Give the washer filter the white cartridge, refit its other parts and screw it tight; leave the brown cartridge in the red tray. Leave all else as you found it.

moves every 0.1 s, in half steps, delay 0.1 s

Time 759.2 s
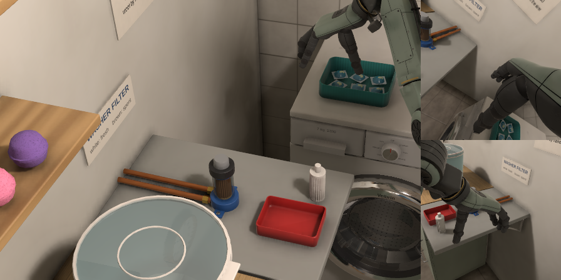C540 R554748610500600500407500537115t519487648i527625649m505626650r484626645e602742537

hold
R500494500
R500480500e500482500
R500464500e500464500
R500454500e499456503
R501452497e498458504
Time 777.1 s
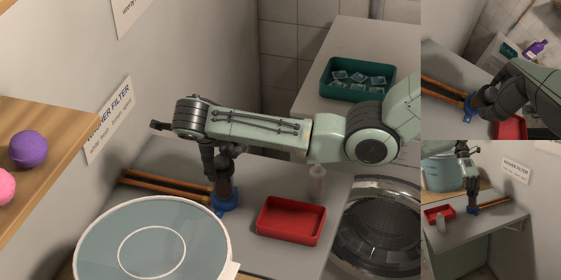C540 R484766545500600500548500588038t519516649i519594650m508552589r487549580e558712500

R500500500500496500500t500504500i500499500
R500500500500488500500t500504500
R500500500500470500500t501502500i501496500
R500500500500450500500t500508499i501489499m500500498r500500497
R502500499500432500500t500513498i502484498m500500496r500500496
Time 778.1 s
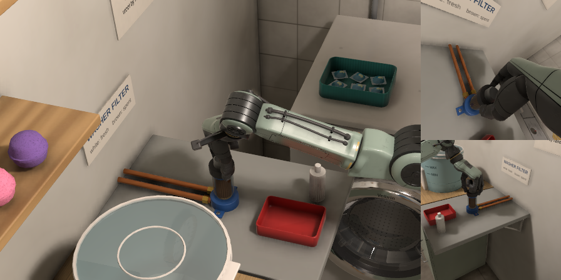C540 R484766545501600500455500589033t521520648i519591650m508553582r487549573e583727498

R503498501499432503500t499515498m500500496r500501497
R501498502498436501500
R501498502500436500500m500501497r500501497
R501498502500436500500
R501498502498436501500
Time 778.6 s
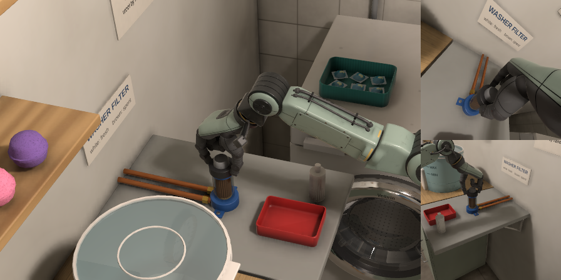C540 R484766545500600501411500546033t521520649i519591650m508553577r487550569e590730502

R501498502498436501500m500501499r500501498
R501498502497436499500
R501498502497436499500
R501498502497434499500
R501498502497430499500t498516497
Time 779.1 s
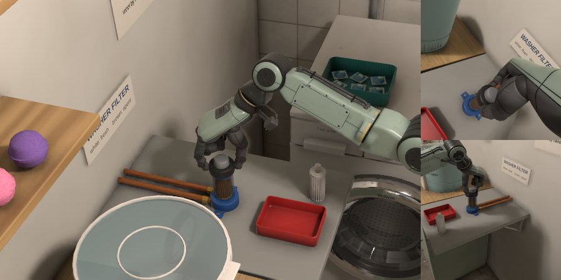C540 R484766545500600501401500486034t520520649i519591650m508554576r487551567e586726510

R499498503497428499500
R499498503499424498500
R499498503499422498500
R499498503497424499500
R499498503499428498500
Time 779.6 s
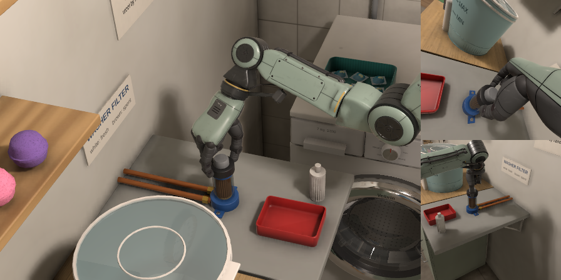C540 R485766545499600501435500424034t520519648i519591650m508554576r487551567e572715523

R498498504499430498500
R499498503499438498500
R498498501499452498500
R497496502501474497500
hold
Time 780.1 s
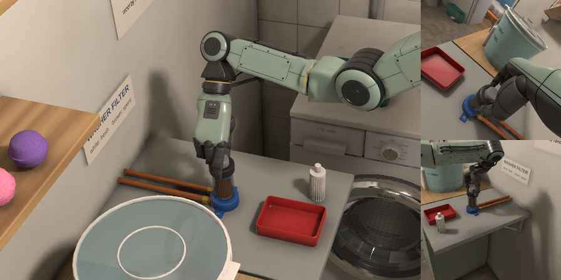C540 R485766545500600500478500402034t520520648i519591650m508554576r487551567e558701530

hold
R500500500500500500500
hold
hold
hold
hold
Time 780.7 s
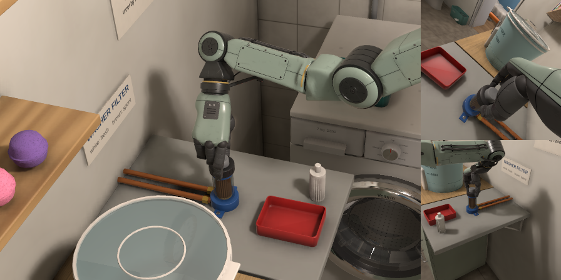C540 R485766545500600500478500402034t519520648i519591650m508554576r487551567e558701530

R500500500
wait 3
R498498501500502500500t499510499i502489499
R497498502500506500500t500502500i501497500
R497498502500506500500t500499500i500501500
R498498501502508499500
R498500501500524500500t500499500i499500500
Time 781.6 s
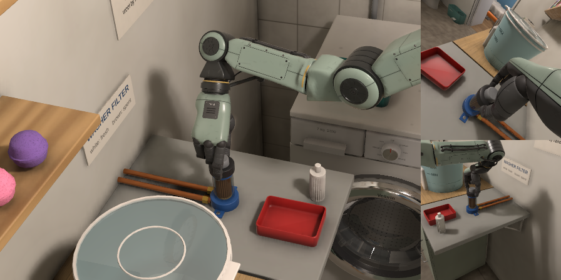C540 R485766545500600500475500403036t519518648i520593650m508554576r487551567e559702529

R500502500500542500500t500499500i499500500
R503500501500558500500t500496500i500503500
R503500501500568500500t500494500i500508500m500499505r500498505
R502500499500574500500t500495500m500498509r500498506
R501502497501576502500t500498500i500504500m500498509r500499506
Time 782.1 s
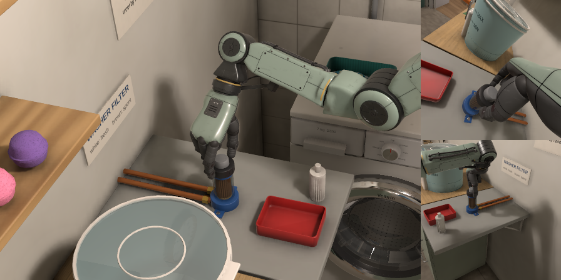C540 R485766546501600500431500427044t519513649i519599650m508553579r487550570e573717521

R499502498501578502500i501500500m500500507r500499507
R499500498500576500500m500500505r500499506
R500500500500572500500i500499500r500499505
R502502499501570502500m500500502
R501502497501566502500
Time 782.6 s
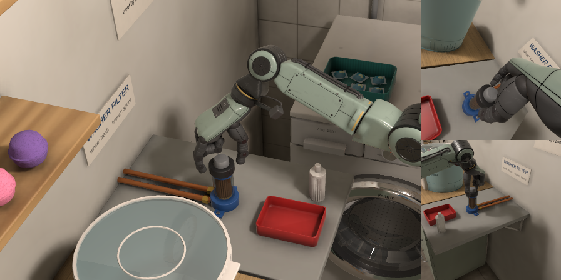C540 R485766546500600499400500491045t519512648i520600650m508552589r487548579e587727509

R499502498502564499500
R500502500502564499500
R500500500502564499500
R499502498502564499500
R499500498502564499500
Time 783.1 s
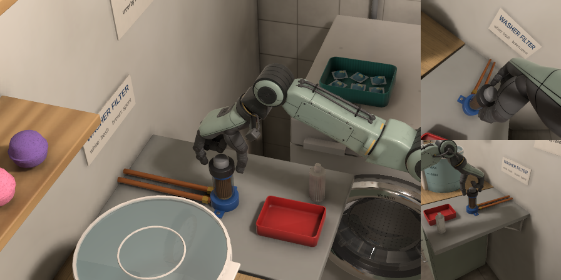C540 R485766546500600500414500550045t519512648i519600650m508552589r487548579e589730501

R500500500502564499500
R498500501502566499500
R499502498500568500500
R499502498500572500500
R499502498501574497500
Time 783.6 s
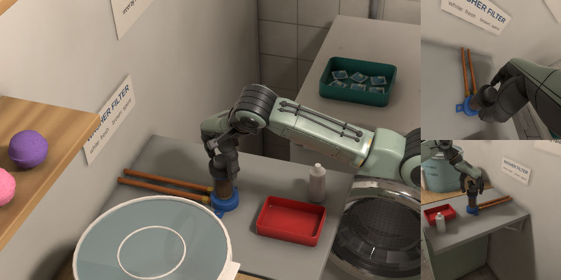C540 R485766545499600500461500592045t519512648i519600650m508552589r487548579e581727498

R497500499501576497500
R497500499501580497500
R500500500499582498500
R500500500499570498500
R502500499498554497500
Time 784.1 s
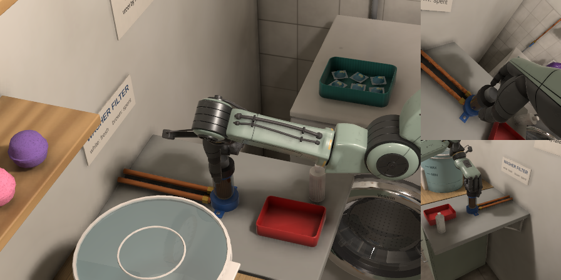C540 R484766546498600501533500594045t519512648i519600650m508552589r487548579e562715499

R502498499498532497500
hold
hold
hold
R500500500500496500500t500502500
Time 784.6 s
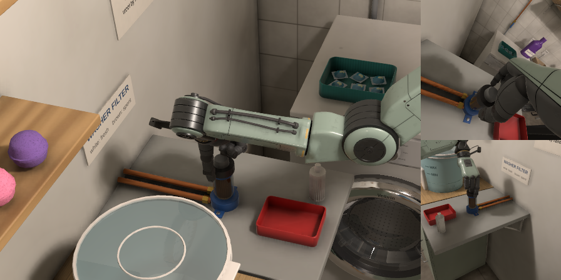C540 R485766545500600500551500586045t519512648i519600650m508552589r487548579e557711500

R500500500500494500500t500506500i500496500
R500500500500494500500
R500500500500496500500t500505500i500496500
R500500500500496500500t500504500i500495500
R500500500500494500500t500504500i500495500
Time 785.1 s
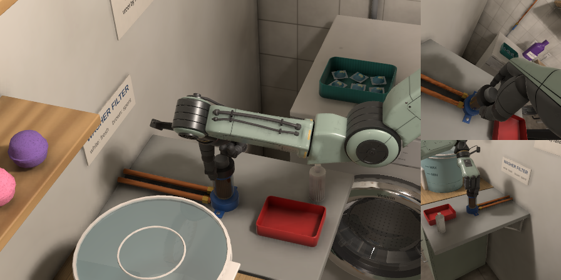C540 R484766546500600500547500588037t519518649i519596650m508552589r487548579e558712500

R500500500500478500500t500499500i500495500
R500500500500458500500t500503500
R502500499500438500500t500509499i501490499m500500497r500501497
R502500499500424500500t500516498i502485498m500500496r500500496
R502500499501420502500
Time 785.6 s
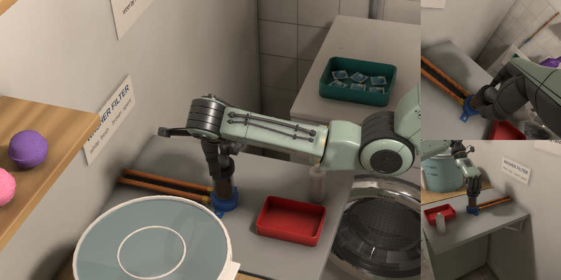C540 R484766546501600500511500599034t520519649i519593650m508552588r487549578e571721498

R502500499501422502500t500517498i503483497m500500496r500500497
R501500502500424500500m500500496r500500497
R501500502498428501500i502483497m500500496r500500497
R501500502499432503500m500500496r500501497
R500500500499434503500m500500496r500501497
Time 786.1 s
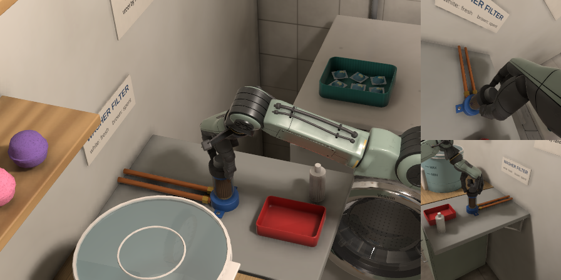C540 R484766545501600500443500582033t520520649i520592650m508553581r487549573e586729499

R501500502498436501500
R501500502498436501500t499517497m500501497r500501497
R501500502498436501500
R501500502498436501500
R501500502498436501500t499516497m500501499r500502499
